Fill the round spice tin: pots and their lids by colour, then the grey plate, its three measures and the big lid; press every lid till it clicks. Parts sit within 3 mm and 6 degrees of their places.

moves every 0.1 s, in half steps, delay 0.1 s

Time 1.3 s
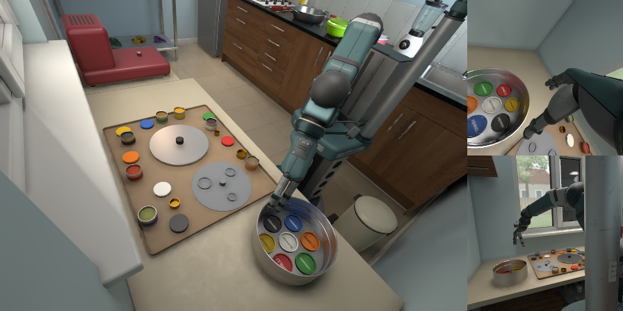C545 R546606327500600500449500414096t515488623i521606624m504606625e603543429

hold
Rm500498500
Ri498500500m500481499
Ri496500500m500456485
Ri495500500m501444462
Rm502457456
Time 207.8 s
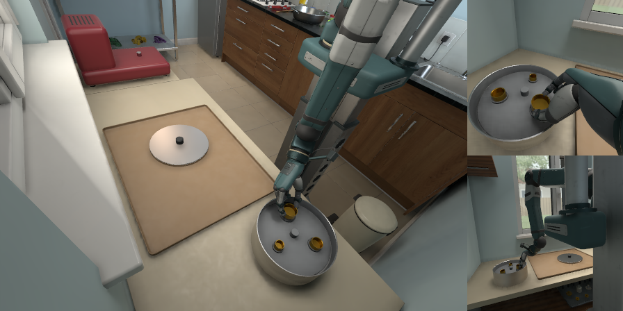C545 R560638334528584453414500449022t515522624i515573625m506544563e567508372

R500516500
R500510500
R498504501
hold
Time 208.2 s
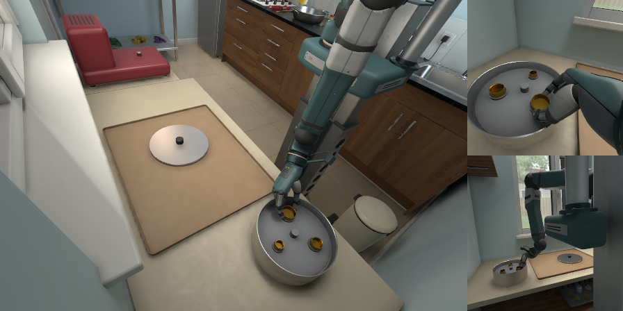C545 R561642334528584453414500449022t515521624i516572625m506544563e567512371

hold
R498502501
R497500499
hold
R501502497
R502502499
R503502501
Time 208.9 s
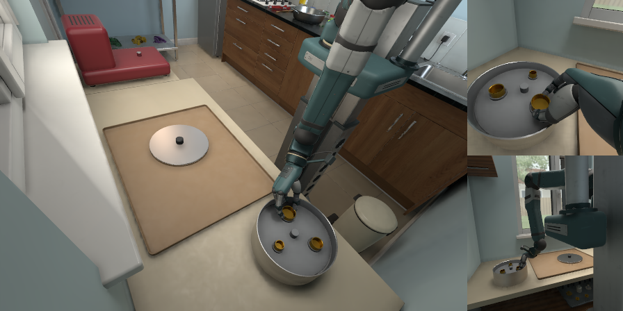C545 R560642334528584453414500449022t515521624i516572625m506544563e567511371

R503502501
R503502503
R501502504
R500502504
hold
R497502503
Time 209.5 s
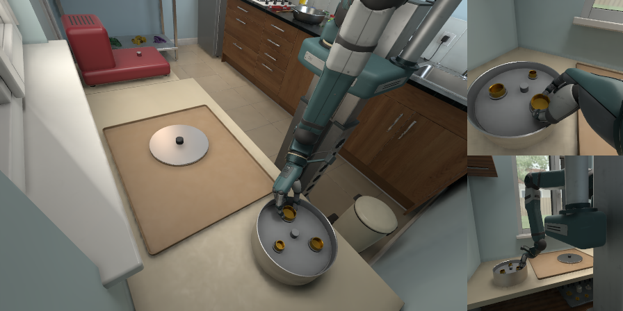C545 R561642334528584453414500449022t515521624i516572625m506544563e567512371

R496502501
R497502499
R499502498500500500500
R502502499
hold
R500504500
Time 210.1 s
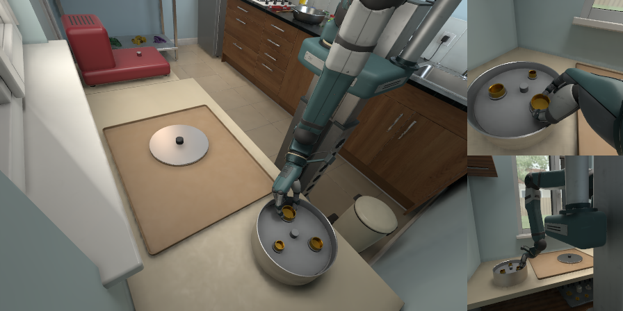C545 R560642334528584453414500449022t515521624i516572625m506544563e567512371

hold
hold
R502502499
R504502499
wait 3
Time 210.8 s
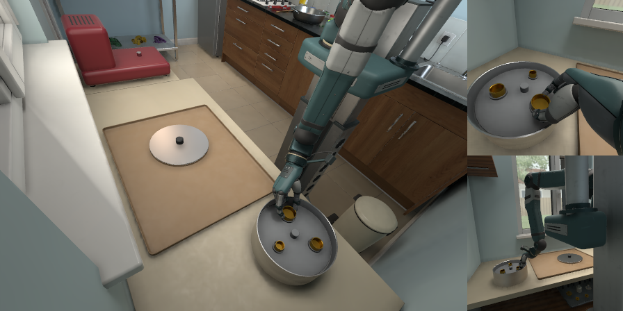C545 R561642334528584453414500449022t515521624i516572625m506544563e567512371

Rt501507499i501494499
R502500499t500501500i500499500
Rt500498500i500502500
R500498500t500496500i500504500
R500486500
R497472503
R481458518503502503500t500498500m500499504
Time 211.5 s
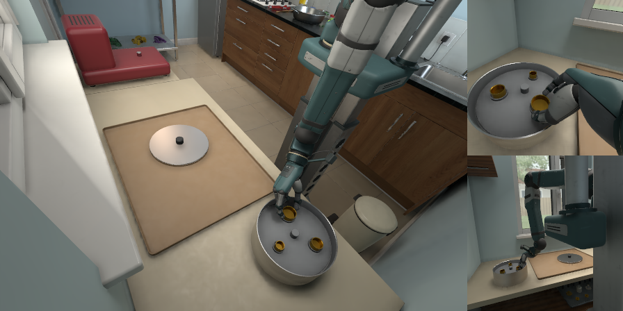C545 R561641334528584453414500449027t515518624i516576625m506544563e567511371

R459454534508506504500t500499500m500500506
R435468554510512505500m500500506
R418484567513514506500m500500506
R412498573514514508500i499500500m500500505
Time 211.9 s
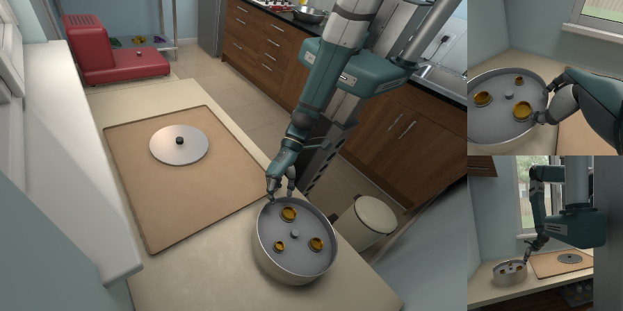C545 R551633342523587456411500454029t515517624i516577625m506544569e563501377

R410504574515514507500
R409506577515514507500m500500502
R408506575515514507500
R407506575515514505500
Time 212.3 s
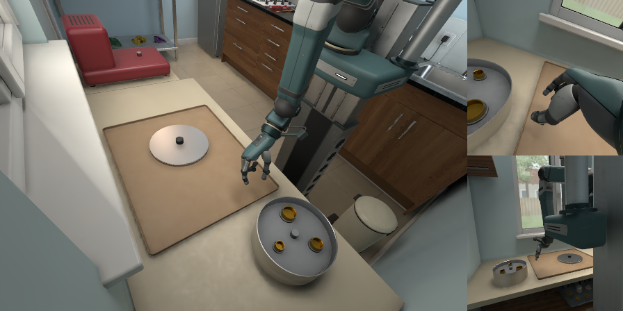C545 R533633357515592463407500463029t515517624i515577625m506544574e550498386

R407508575515514505500
R409508577517512504500
R409508577517510506500
R407506577517508506500
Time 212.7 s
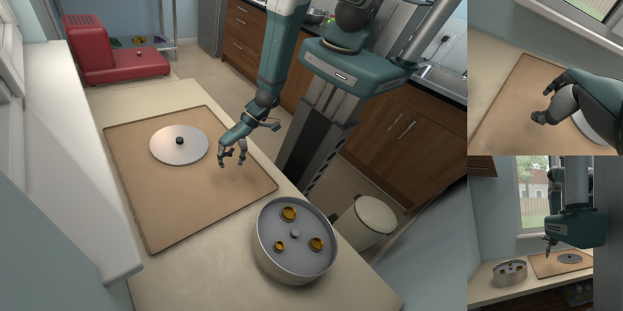C545 R515635372509596473404501471029t515517624i515577625m506544574e539498398

R407506577517508504500
R407506577517508504500
R409508577515506505500
R409508577517504504500
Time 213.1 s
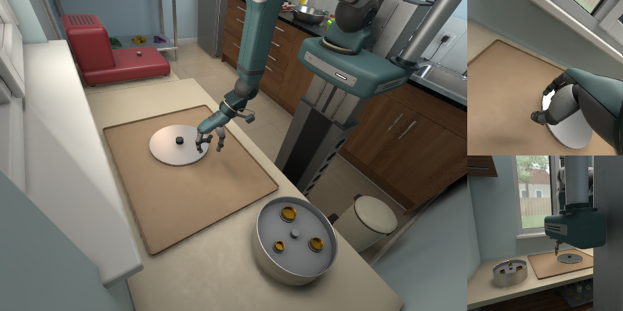C545 R496637388504598483403500476029t515517624i515577625m506544574e531498410

R409506577517502504500
R409508577517500504500
R413512575515500505500
R426518564512500504500
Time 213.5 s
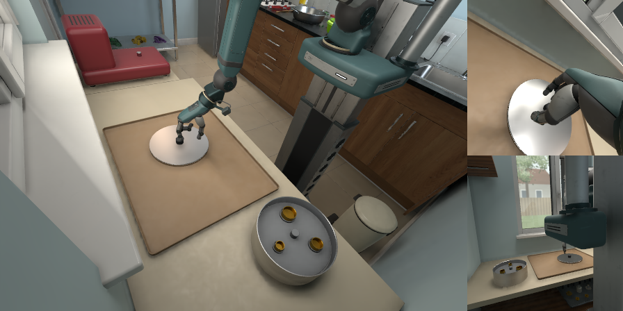C545 R477638403502600494403500477029t515517624i515577625m506544574e525500421

R444522549510498503500
R470516528
R490506512503500501500
hold
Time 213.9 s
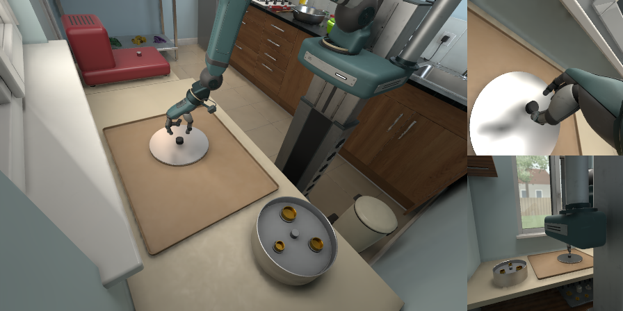C545 R468642411501600500403501477029t515517624i515577625m506544574e521505428

hold
Rt500504500i500495500
R500504500i501496500
R500522500t500504500i500496500
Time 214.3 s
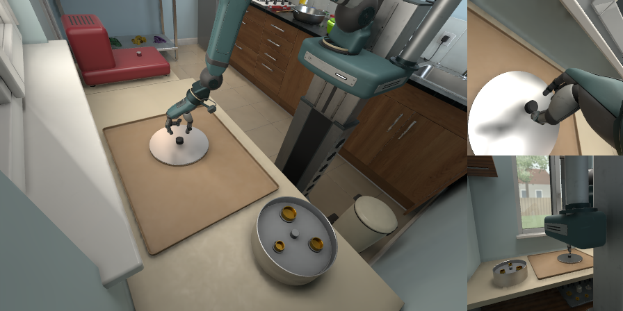C545 R468642412500600500403500477028t515517624i515576625m506544574e521505428

R499538498t500504499i501495499
R499546498t500499500i500499500
R500542500t499500500
R501532502t500499500
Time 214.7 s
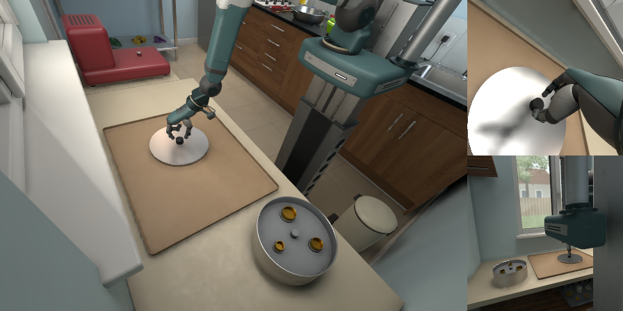C545 R468650411500600500403500477021t515521624i516571625m506544574e519511427

R500520500
R500510500
hold
hold
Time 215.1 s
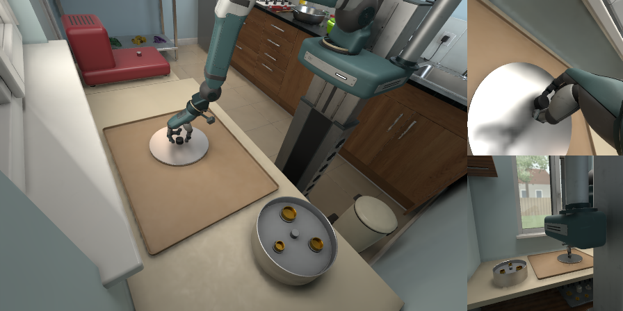C545 R468653411500600500403500477022t515521624i515572625m506544574e518516427

Rt500504500i500495500
R500498500
Rt500504500i500495500
Rt500503500i500495500
Rt500503500i500497500
Rt500503500i500500499
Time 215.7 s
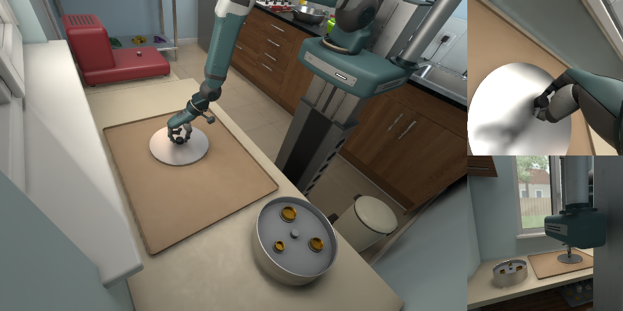C545 R468653411500600500403500477015t515525624i515567626m507544574e518516427

Rt500503499i500494498
R501496497t501511497i502485496m500500498
R511470489500498500500t501519494i503478493m500500497
R523440476500494500500t501521494i503478493m500500497
R545432455500488500500t502521494m500500497
R562442438500484500500m500500497
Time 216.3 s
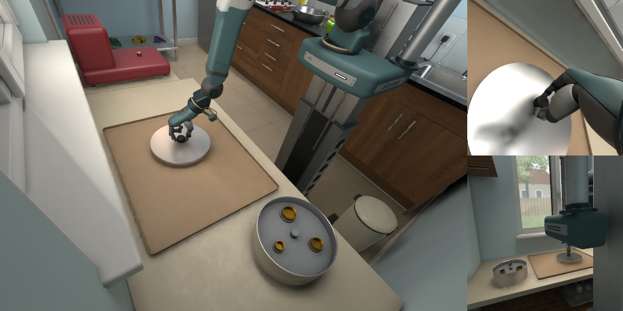C545 R470648409500600500403500475013t515526624i515565625m507544571e520510426

R575458427500480500500m500500497
R578468422500478500500m500500497
R581476419500476500500
R581478419500476500500t502522493m500500497
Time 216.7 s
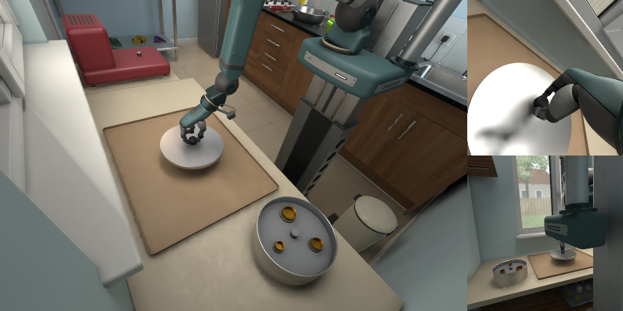C545 R482639398500600500407500464013t515526624i515564625m507544568e527500417

R582480416499476498500
R582480418499474498500m500500497
R582480416500474500500
R582480418500474500500
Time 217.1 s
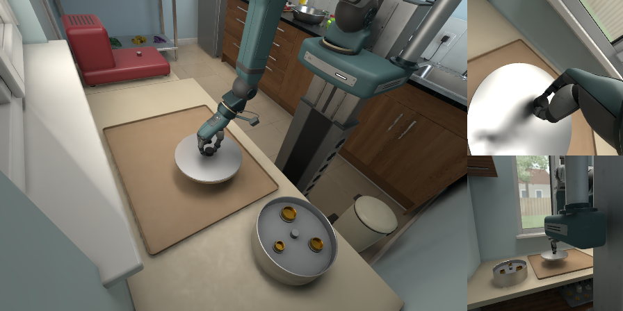C545 R500634380500600500415500447013t515526624i515565625m507544565e535495406

R582480416499474498500m500501499
R582480418499474498500
R582478418500472500500
R584478417500472500500
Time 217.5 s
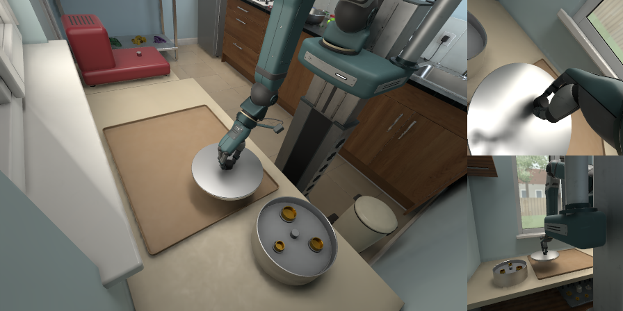C545 R516630364500600500427500432013t515526624i515565625m507545563e546491396

R585480419499474498500
R582480418499474498500
R583480420500474500500
R583478420498474501500
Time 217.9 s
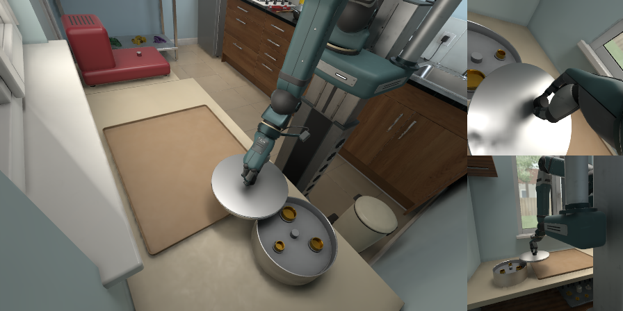C545 R532626347500600500441501419013t516526624i515565625m507545563e557488388

R585478419498476501500
R584480417499476498500
R584486417499476498500
R580494423500478500500
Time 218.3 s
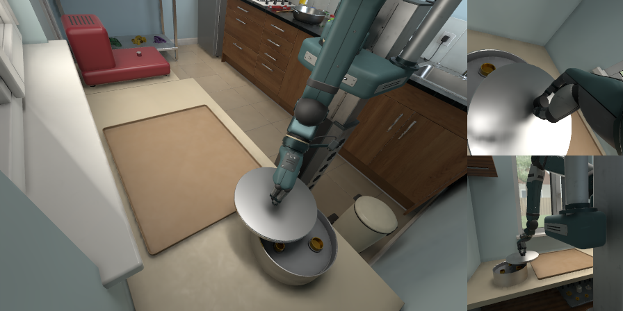C545 R549622331500600500457500410013t515526624i515565625m507545563e569486383

R565512439500482500500
R546528457500488500500
R525524480
hold
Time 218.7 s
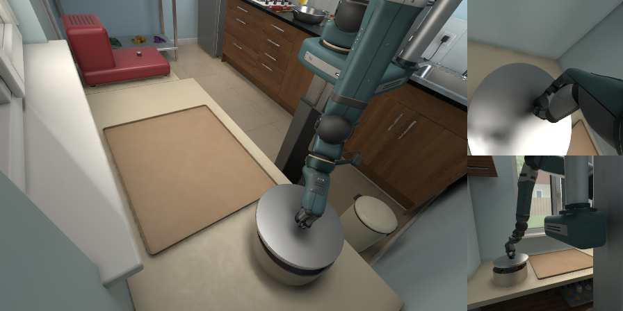C545 R561625318500600501469501405013t515526624i515565625m507545563e577490377

R504498499
hold
R500502500
R500514500498500501500
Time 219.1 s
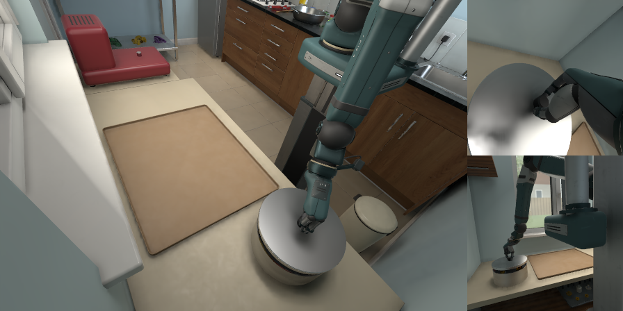C545 R563626317500600500470500405013t515526624i515565625m507545563e577491376

R499528498
R499534498497502499500
R498532501t501521494
R499524503500500500500
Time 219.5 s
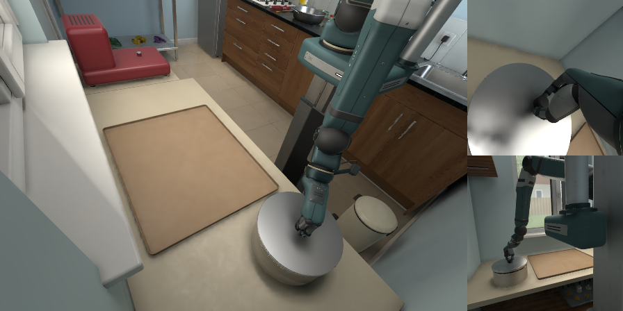C545 R563631317500600499469499405013t515526624i515565625m507545563e577496374

R501514502
R501508502
R500502500
hold
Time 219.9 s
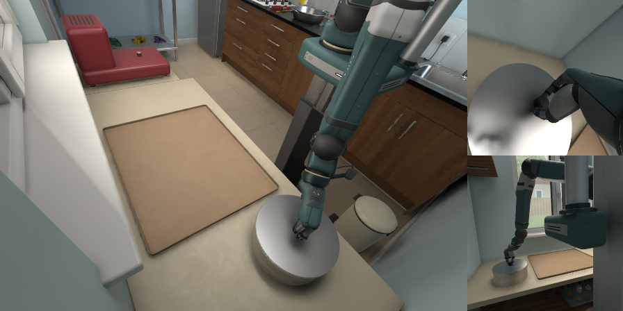C545 R563635317500600499469499405013t515526624i515565625m507545563e576499372

hold
R500508500
R500516500
R501522502
R501528502
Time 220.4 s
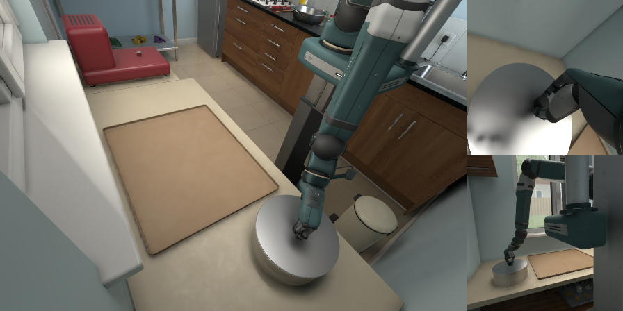C545 R563635317500600499469499405013t515526624i515565625m507545563e576499372

R500532500
R500532500
hold
R501530502
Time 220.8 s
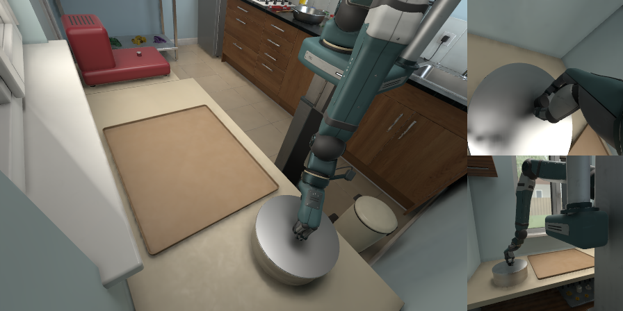C545 R563635317500600499469499405014t515526624i515564625m507545563e576500372

R501516502
R501504502
R501498502
R501496502
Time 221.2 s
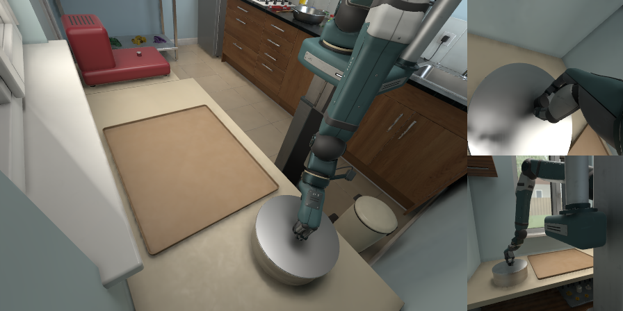C545 R563635317500600500469500405014t515526624i515564625m507545563e576499372

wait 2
Rt501510498i502489497
Rt500500499i500499500
R500496500t500498500i500502500
R501492502t500496500i500504500
R499466503t500490500i500511499m500499503
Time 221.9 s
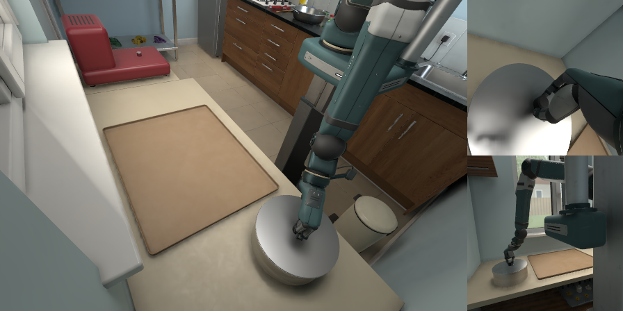C545 R563635317500600499469499405017t515524624i515567625m507545563e576499372

R500438506t500478500i500525499m500499506
R507420523t500470500i500532500
R512418544t501474499i501526499m499500506
R518430566t501483498i501514498m499500506
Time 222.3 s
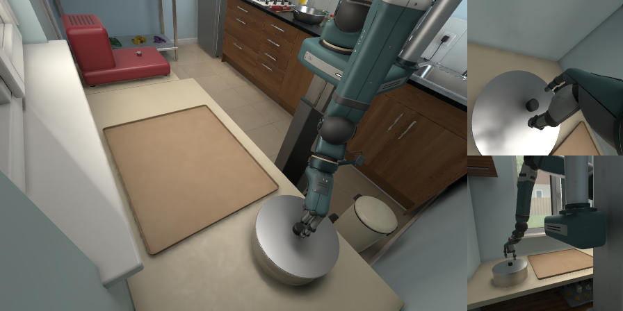C545 R563624319500600499469499405047t515505625i514590626m507544568e578489377

R522444581i500505498
R526460593t500497499i500505498m500500503
R526468593500502500500
R524474583
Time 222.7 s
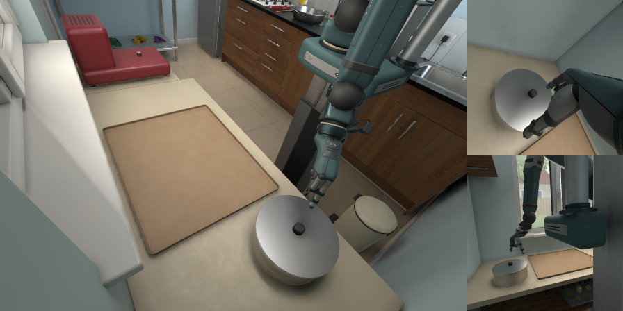C545 R568611337500600499469499405069t515488623i515601625m506544574e581475388

R518480566
R510490539502500499500
hold
R500500500
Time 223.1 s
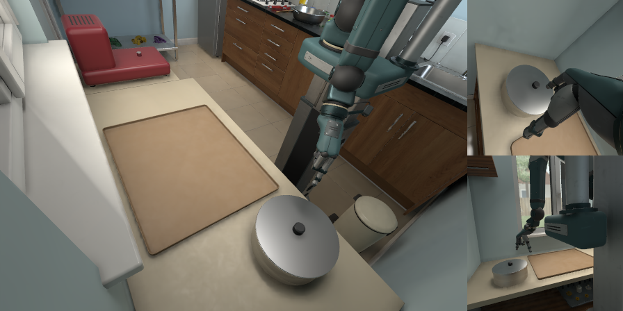C545 R571607348500600499468499405069t515488623i515601625m506544574e582469394

hold
hold
hold
R500500500
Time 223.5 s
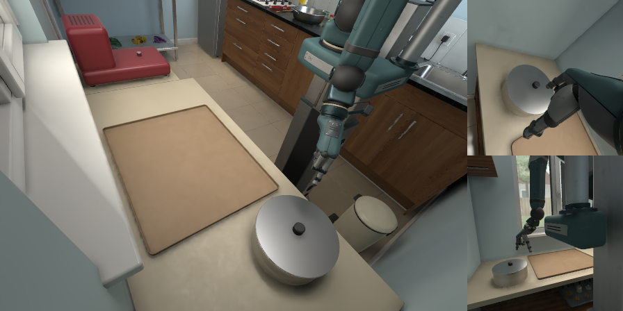C545 R572607348500600499468499405069t515488623i515601625m506544574e582469394

hold
hold
hold
hold
